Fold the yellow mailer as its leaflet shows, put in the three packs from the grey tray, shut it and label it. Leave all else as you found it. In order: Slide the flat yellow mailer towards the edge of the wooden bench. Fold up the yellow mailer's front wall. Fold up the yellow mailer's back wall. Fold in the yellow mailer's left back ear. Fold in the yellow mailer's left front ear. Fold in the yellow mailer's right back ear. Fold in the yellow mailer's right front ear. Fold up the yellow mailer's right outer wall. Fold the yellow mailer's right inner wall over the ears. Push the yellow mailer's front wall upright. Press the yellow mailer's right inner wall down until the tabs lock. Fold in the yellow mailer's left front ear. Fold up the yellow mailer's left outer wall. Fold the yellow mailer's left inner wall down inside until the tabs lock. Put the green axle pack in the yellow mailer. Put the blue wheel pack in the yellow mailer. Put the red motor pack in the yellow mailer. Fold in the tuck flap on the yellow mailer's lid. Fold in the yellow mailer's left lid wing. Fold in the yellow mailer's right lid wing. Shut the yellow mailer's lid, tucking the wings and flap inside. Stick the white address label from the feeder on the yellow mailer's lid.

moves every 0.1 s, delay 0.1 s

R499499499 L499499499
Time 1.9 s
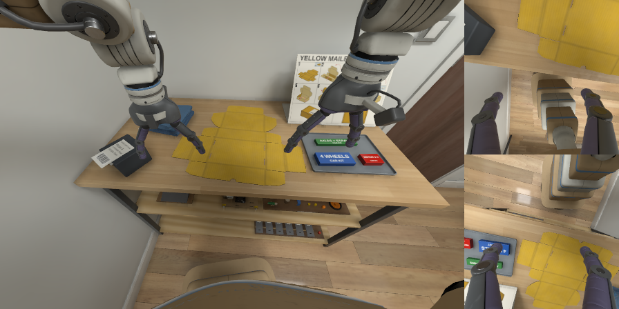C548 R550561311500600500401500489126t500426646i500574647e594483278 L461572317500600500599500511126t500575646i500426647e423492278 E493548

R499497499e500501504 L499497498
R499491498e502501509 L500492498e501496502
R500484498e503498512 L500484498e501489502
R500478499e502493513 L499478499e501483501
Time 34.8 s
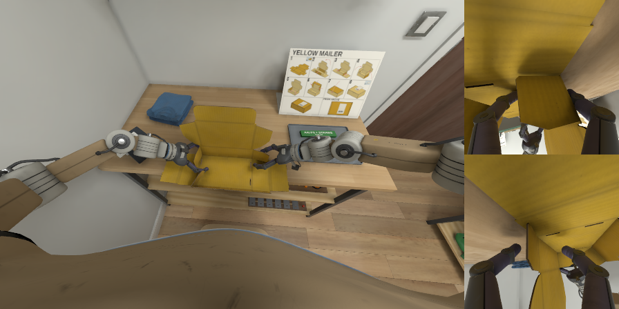C558 R529640332431567527454487412064t500459646i500540646e612561280 L470644335567571523489479597075t500546646i500455647e388581279 E505557

R496498469499501498500t500503500i500496500e510498493
R488499472499500497500t500499500i500496500
R480499477499498496500t500514497i500483496
R474499485499496495500t500530492i500463487
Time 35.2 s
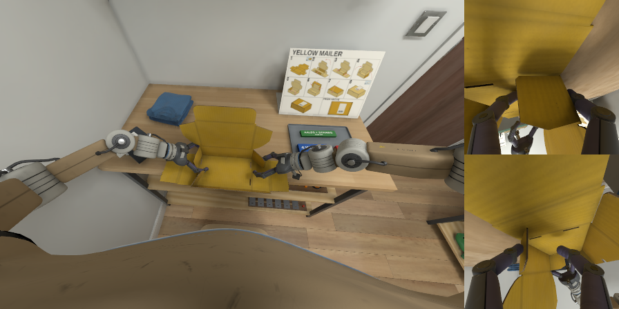C558 R525639322434570526453488412049t500464646i500530646e613561279 L470643336567571523489479597075t500546646i500455646e388581279 E505557

R470499495500494494500t500536487i500456479 Li500488501
R468499504501494493500t500494503i500512504
R473499514501494493500t500479507
R482499516501495494500t500481506
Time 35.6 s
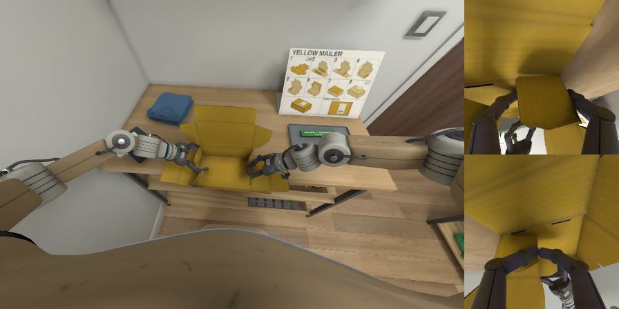C558 R513640323438576521460493409022t500477645i500516644e602560287 L470643336567571523488479597075t500546646i500454646e388581279 E505557

R513500501501501500500t500489502 Li500488501
R544500483502506506500t500494501e545502472 Li500488501
R564502476505507507500t500496501e561503456 Li500488501
R568503478507506506500t500501500e557500451
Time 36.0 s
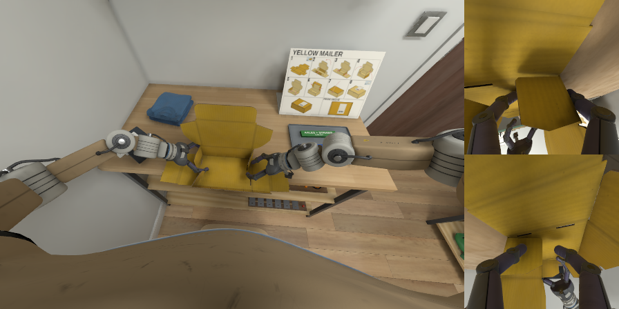C558 R526640320437573526456494410047t500466647i500529647e614560279 L470644335567571523488479597076t500547646i500454646e388581279 E505557

R563504475508505505500t500503499e549498449
R553503468507504504500
R532502451t500502500
R509501442502502501500t500501500
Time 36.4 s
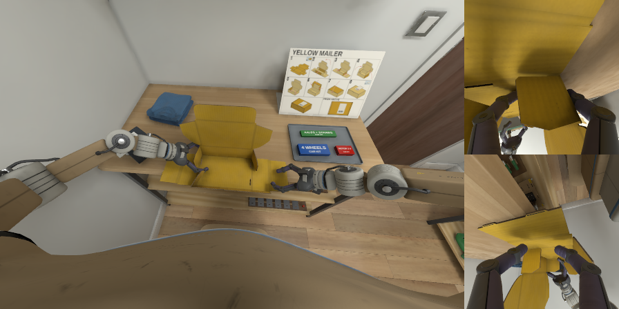C558 R547642307435567536451500413044t500469646i500529647e630559259 L470643336567571523489479597076t500547646i500454646e388581279 E505557

R488502459501503501500 Li500487501
R476504484501505502500
R468506500501506502500
R469505504501507502500
